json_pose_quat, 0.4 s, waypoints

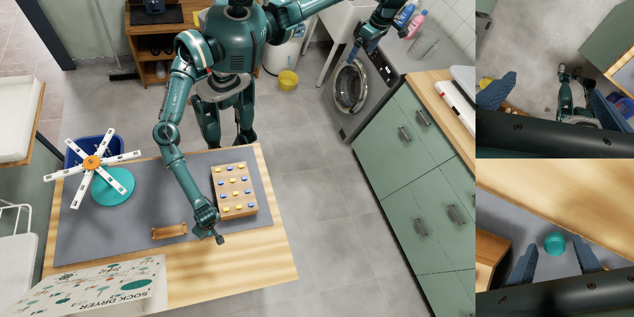R 537 -482 36, 0 1 -100, 26 -97 -1, 52. L 415 301 463, 0 0 -100, 0 -100 0, 110. Base. Camera 760 -591 1070, -35 34 -87, 59 80 7
{"right": {"position": [0.537, -0.482, 0.036], "rotation": [0.004, -0.991, -0.131, 0.000], "gripper": 0.052}, "left": {"position": [0.415, 0.301, 0.463], "rotation": [0.000, -1.000, 0.000, 0.000], "gripper": 0.110}, "base": [0.000, 0.000, 0.000]}

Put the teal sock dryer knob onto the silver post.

{"right": {"position": [0.537, -0.483, 0.025], "rotation": [0.002, -0.992, -0.128, -0.005]}, "left": {"position": [0.414, 0.302, 0.463]}}
